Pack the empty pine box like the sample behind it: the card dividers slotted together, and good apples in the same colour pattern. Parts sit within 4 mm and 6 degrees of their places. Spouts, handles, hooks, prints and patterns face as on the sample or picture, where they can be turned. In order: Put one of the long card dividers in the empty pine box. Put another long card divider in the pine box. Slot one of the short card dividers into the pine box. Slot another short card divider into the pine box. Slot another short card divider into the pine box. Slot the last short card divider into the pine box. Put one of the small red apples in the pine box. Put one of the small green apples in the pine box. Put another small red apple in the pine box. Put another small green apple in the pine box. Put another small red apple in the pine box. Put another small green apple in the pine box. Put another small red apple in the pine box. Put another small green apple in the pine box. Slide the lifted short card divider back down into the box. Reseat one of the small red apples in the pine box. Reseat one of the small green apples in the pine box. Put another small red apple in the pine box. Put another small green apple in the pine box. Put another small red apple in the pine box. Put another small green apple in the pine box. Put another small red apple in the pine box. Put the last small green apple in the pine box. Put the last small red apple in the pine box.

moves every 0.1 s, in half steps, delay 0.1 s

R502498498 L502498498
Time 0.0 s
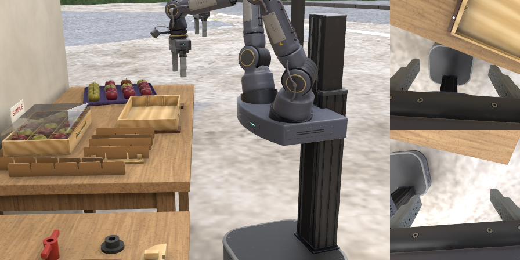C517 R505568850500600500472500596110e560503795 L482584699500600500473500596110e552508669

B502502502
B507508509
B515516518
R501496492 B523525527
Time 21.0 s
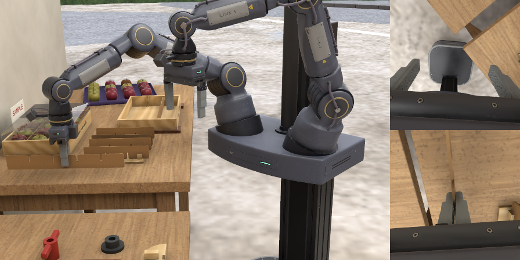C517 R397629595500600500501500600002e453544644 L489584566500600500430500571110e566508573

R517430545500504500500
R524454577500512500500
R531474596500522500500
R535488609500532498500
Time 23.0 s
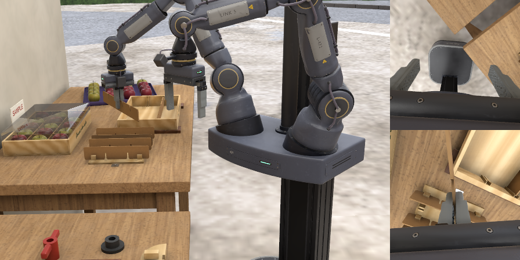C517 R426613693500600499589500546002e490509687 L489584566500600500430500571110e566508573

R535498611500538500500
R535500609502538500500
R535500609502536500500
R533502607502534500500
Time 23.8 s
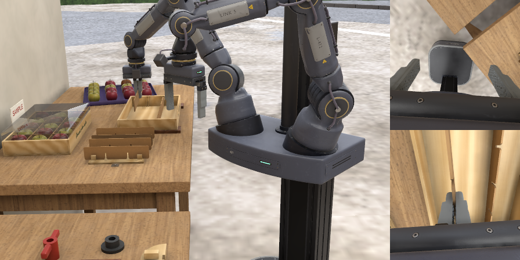C517 R438615734500600500600500502002e487512693 L489584566500600500430500571110e566508573

R509536522
R503522505502500500500
hold
hold
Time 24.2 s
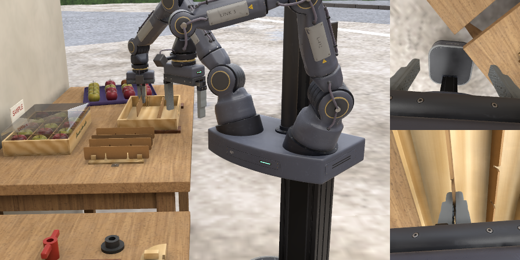C517 R441622742500600499600500499002e483516696 L489584566500600500430500571110e566508573

hold
R504500499
R505502497
R504504499
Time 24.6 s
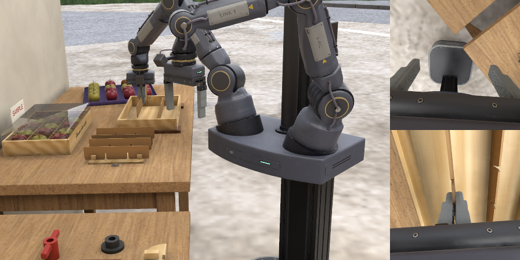C517 R441623742500600500600500499002e483516696 L489584566500600500430500571110e566508573

R504506499
R504506501
R502506500
R502502500
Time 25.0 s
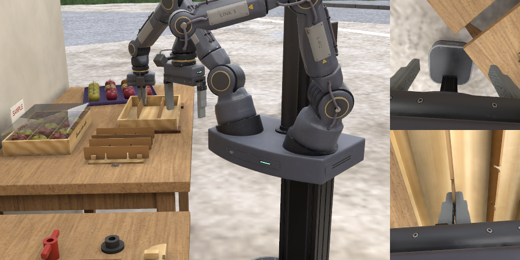C517 R441624742500600500600500499002e482516696 L489584566500600500430500571110e566508573

hold
hold
hold
R502512500
R502524500
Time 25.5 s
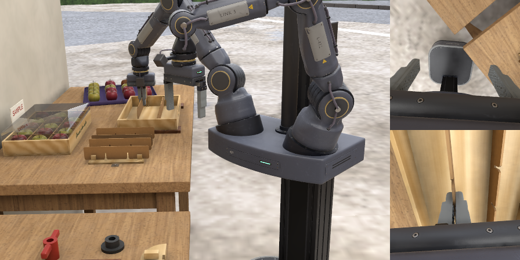C517 R441625742500600500600500499002e482516696 L489584566500600500430500571110e566508573

R502532500
R502532500
R504530499
R504528499
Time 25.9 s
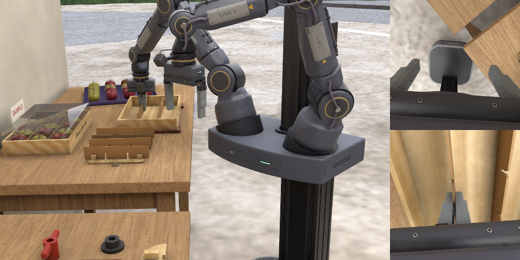C517 R441631742500600500600500499002e479519698 L489584566500600500430500571110e566508573

R502522498
R502514500
R502506500
hold
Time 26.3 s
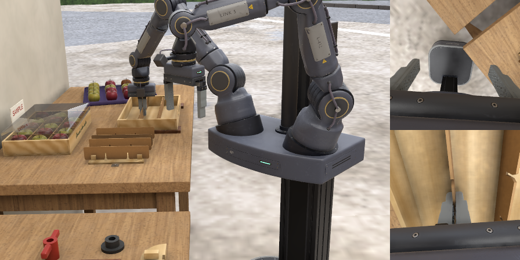C517 R441635742500600500600500499003e477521699 L489584566500600500430500571110e566508573

hold
R502498500
hold
hold
hold
R502498500500500500521
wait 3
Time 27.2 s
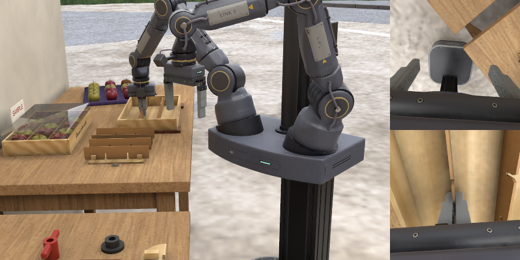C517 R441635742500600500600500499002e477521699 L489584566500600500430500571110e566508573

hold
hold
R504490499
R504470499
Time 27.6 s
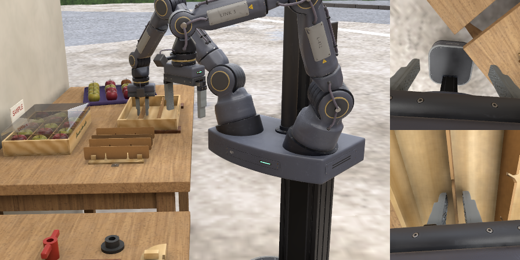C517 R441635742500600500600500499023e477521699 L489584566500600500430500571110e566508573

R503448494
R501432482
R499432467500492500500
R496452453498478500500
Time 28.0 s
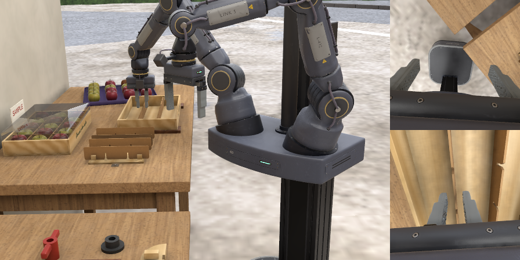C517 R441625739500600500600500499023e481517696 L489584566500600500430500571110e566508573

R495472444498466500500
R495484442500462500500
R497490445500460500500
R495494446500460500500
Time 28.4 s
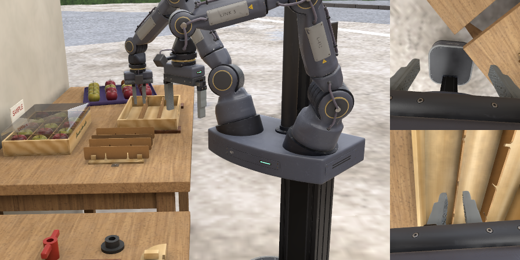C517 R440619729500600500598500522023e488512692 L489584566500600500430500571110e565508573

R495496444500458500500
R495496444500460500500
R497496445500460500500
R495496444500460500500
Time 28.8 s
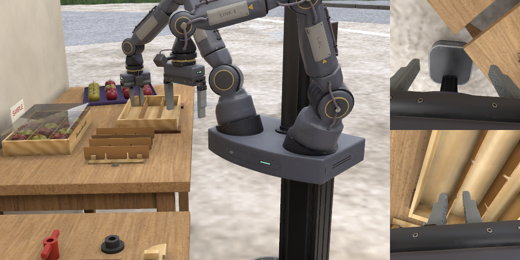C517 R438619717500600500587500549023e491510690 L489584566500600500430500571110e565508573

R495496444498460502500
R495496444498460502500
R497496445500460500500
R495496444500460500500
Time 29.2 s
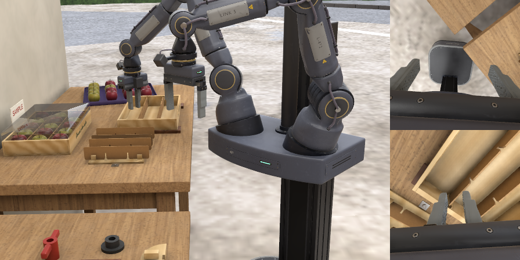C517 R437618707500600500572500569023e493508689 L489584566500600500430500571110e565508573

R497496447500460500500
R497496445500460500500
R495496444500460500500
R495496444500460500500
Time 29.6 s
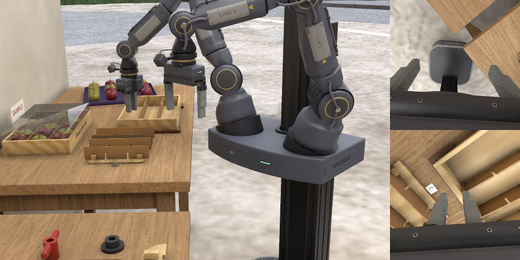C517 R435618695500600500547500589023e494508688 L489584566500600500430500571110e565508573

R497498445500460500500
R497500445500460500500
R495502444498460500500
R494506440498462502500
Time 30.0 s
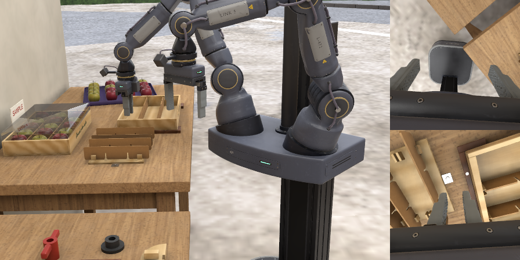C517 R434618683500600500519500598023e493508687 L489584566500600500430500571110e565508573

R495514442500470502500
R497522455500484500500
R499522471500494500500
R500514488
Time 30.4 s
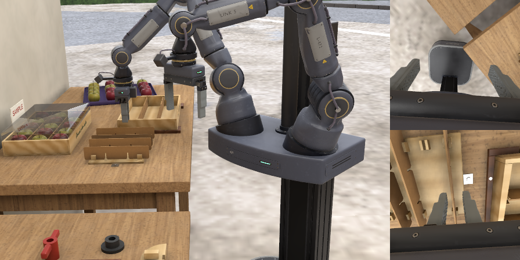C517 R433622673500600500502500600023e489509686 L489584566500600500430500571110e566508573

hold
hold
hold
R504512501
R504528501
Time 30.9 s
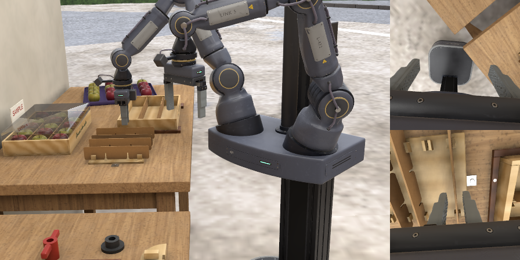C517 R432623672500600500502500600023e488510686 L489584566500600500430500571110e566508573

R504544501
R502546500
R504538501
R504528501
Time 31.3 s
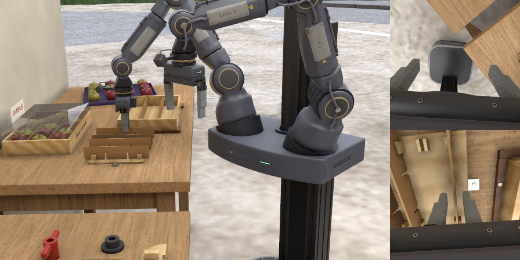C517 R433631672500600500501500600023e482512685 L489584566500600500430500571110e566508573

R504514501
hold
hold
R502498498500500500477
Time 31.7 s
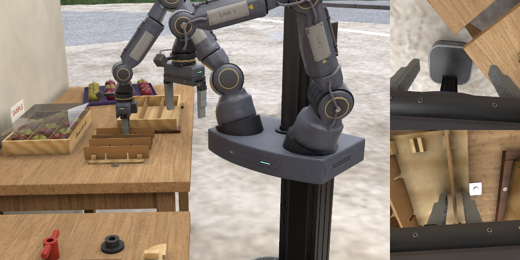C517 R433635672500600500502500600023e480514684 L489584566500600500430500571110e566508573

hold
hold
hold
hold
hold
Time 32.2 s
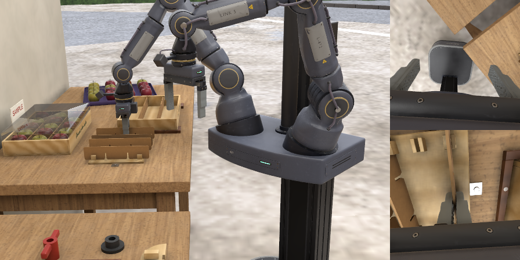C517 R433635672500600500502500600004e479514684 L489584566500600500430500571110e566508573

hold
hold
R502476502
R503452507
R507436530
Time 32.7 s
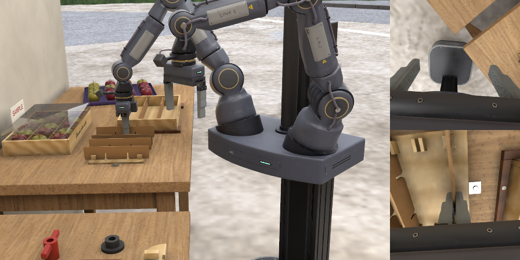C517 R433632672500600500502500600003e480514684 L489584566500600500430500571110e566508573

R514440561
R518454590
R521468605
R522480611
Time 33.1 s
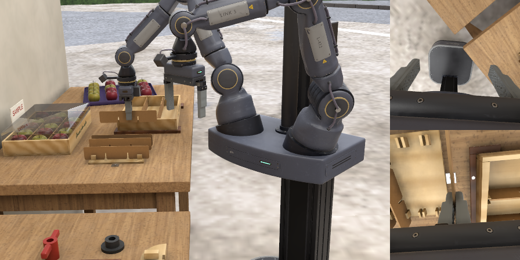C517 R435622686500600499502501600002e491509687 L489584566500600500430500571110e566508573

R524486613
R526488614
R524488615
R524488613
